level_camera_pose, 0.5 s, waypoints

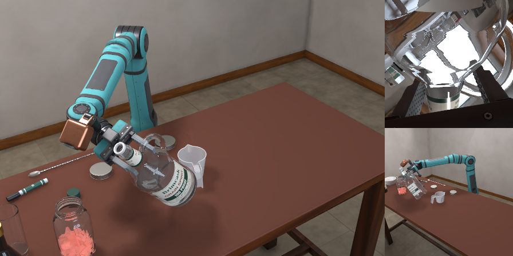R -142 711 976, 78 15 -61, 60 -46 65, 63. Camera 1892, -1 53 84, 100 2 0
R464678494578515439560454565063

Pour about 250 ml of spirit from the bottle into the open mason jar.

R445687491567511427554425538053
